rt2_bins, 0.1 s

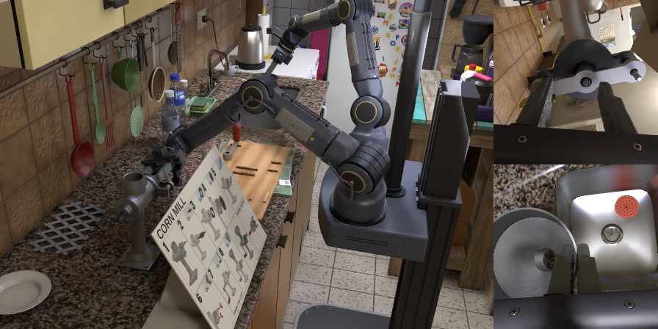R 477 -525 209, 50 7 -86, 1 -100 -8, 4. L 602 333 171, -1 100 2, -95 -2 31, 46. Base. Camera 68 1459 853, 21 -86 -46, -97 -25 3

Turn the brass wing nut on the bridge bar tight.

0 128 128 128 128 128 128 255 131 127 134 130 114 127 149 128 128 128
